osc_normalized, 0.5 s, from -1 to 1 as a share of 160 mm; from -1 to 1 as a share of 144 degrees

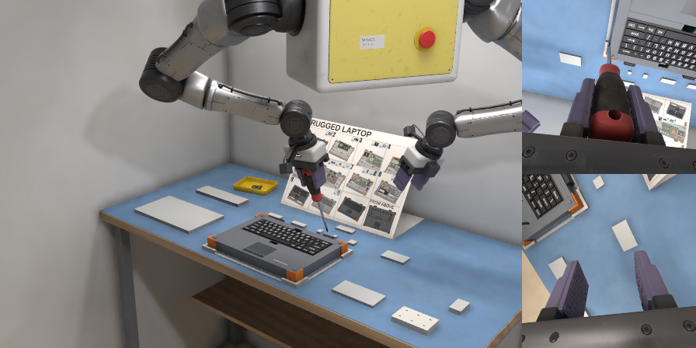R 212 -237 226, 35 24 -90, 21 -96 -17, 52. L 245 17 255, 5 -28 -96, 87 48 -10, 31. Base. Camera -1161 608 829, 89 -29 -34, -31 -95 -1

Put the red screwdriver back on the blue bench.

[0.305, 0.359, 0.427, 0.048, -0.101, 0.330, -0.10, 0.317, -0.475, 0.204, -0.142, -0.040, -0.110, 0.53, 0.000, 0.000, 0.000]
